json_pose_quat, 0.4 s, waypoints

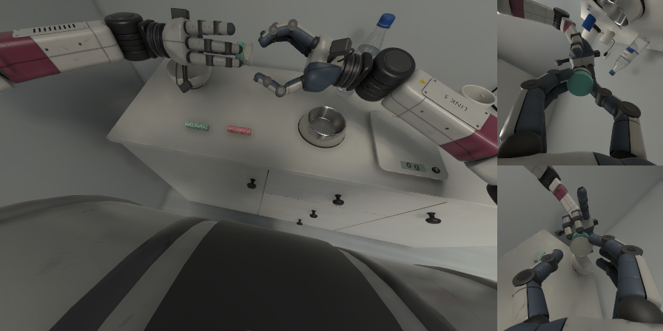R 593 50 207, -1 100 4, 71 -2 70, 57, tips 0 -37 145, 23 21 146, 0 38 146, -23 34 147. L 597 110 215, 0 -100 0, 87 0 -50, 30, tips 0 23 144, 23 -19 146, 0 -24 146, -23 -78 145. Camera 243 13 405, 45 9 -89, 20 -98 0
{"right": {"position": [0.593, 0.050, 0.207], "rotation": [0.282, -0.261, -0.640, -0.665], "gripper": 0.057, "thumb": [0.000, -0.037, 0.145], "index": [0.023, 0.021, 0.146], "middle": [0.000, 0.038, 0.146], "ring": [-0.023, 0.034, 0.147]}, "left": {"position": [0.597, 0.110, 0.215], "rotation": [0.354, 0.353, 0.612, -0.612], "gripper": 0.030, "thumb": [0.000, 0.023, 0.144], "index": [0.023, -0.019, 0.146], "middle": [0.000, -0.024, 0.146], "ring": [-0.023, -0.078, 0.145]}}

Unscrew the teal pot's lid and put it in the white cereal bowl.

{"right": {"position": [0.593, 0.048, 0.207], "gripper": 0.052, "thumb": [0.000, -0.035, 0.145], "index": [0.023, 0.034, 0.146], "middle": [0.000, 0.034, 0.146], "ring": [-0.023, 0.035, 0.146]}, "left": {"gripper": 0.015, "thumb": [0.000, 0.000, 0.135], "index": [0.023, 0.003, 0.136], "middle": [0.000, 0.001, 0.137], "ring": [-0.023, -0.075, 0.146]}}
